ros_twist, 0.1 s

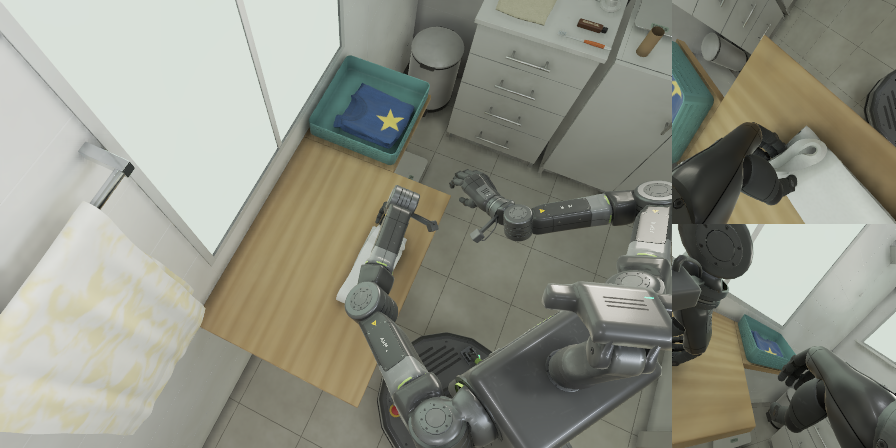R 475 -227 149, 47 1 -88, 88 1 47, 32, tips 15 23 124, 21 70 125, 4 70 125, -13 70 122, -27 73 109. L 505 -9 42, -12 57 -81, -46 69 55, 22, tips 15 -28 124, 21 -65 125, 4 -65 125, -13 -66 122, -28 -68 109. Base. Camera 87 341 1405, 36 -16 -92, -51 -86 -4

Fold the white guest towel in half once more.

right_twist: {linear: {x: 0.000, y: 0.000, z: 0.000}, angular: {x: 0.00, y: 0.00, z: 0.00}}
right_gripper: {position: 0.032}
right_thumb: {thumb_x: 0.000, thumb_y: 0.000, thumb_z: 0.000}
right_index: {index_x: 0.000, index_y: 0.000, index_z: 0.000}
right_middle: {middle_x: 0.000, middle_y: 0.000, middle_z: 0.000}
right_ring: {ring_x: 0.000, ring_y: 0.000, ring_z: 0.000}
right_little: {little_x: 0.000, little_y: 0.000, little_z: 0.000}
left_twist: {linear: {x: 0.012, y: -0.020, z: 0.011}, angular: {x: -0.14, y: -0.12, z: -0.01}}
left_gripper: {position: 0.027}
left_thumb: {thumb_x: 0.000, thumb_y: -0.012, thumb_z: 0.000}
left_index: {index_x: 0.000, index_y: 0.013, index_z: 0.001}
left_middle: {middle_x: 0.000, middle_y: 0.000, middle_z: 0.000}
left_ring: {ring_x: 0.000, ring_y: 0.000, ring_z: 0.000}
left_little: {little_x: 0.000, little_y: 0.000, little_z: 0.000}
cmd_vel: {linear: {x: 0.000, y: 0.000}, angular: {z: 0.00}}
